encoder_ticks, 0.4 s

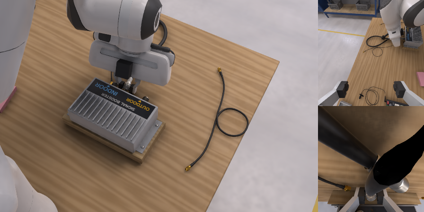R joints -21 29 26 136 -24 47 9, 448 -318 816, -43 -13 -89, 28 -96 0, 19. L joints 34 -4 1 139 88 21 64, 513 51 1084, 33 -67 -66, -93 -36 -9, 80. Camera 31 -690 1553, 47 31 -83, 58 -82 2
1809,2378,2339,3598,1774,2582,2155,19,2437,2000,2058,3631,3055,2292,2780,80

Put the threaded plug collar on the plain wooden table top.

1809,2382,2339,3593,1775,2588,2153,30,2437,2000,2058,3631,3054,2292,2780,80
